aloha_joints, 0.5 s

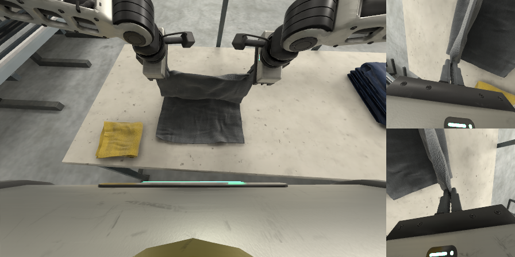R joints 114 50 -119 126 67 -68 -5, 450 -187 989, 49 -3 -87, 87 -5 49, 5. L joints 109 32 -112 117 69 -69 -3, 466 90 989, 49 -3 -87, -87 5 -49, 4. Torso joints 421. Base. Head 0 62. Camera 104 0 1275, 47 0 -88, 0 -100 0
[1.904, 0.564, -1.952, 2.045, 1.205, -1.196, -0.044, 0.04, 1.998, 0.864, -2.071, 2.200, 1.165, -1.188, -0.082, 0.05, 0.421, 0.000, 0.000, 0.000, -0.001, 1.082]

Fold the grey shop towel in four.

[1.814, 0.578, -2.025, 2.211, 0.964, -1.229, 0.174, 0.00, 1.905, 0.871, -2.155, 2.357, 0.911, -1.210, 0.144, 0.06, 0.421, 0.000, 0.000, 0.000, -0.001, 1.082]
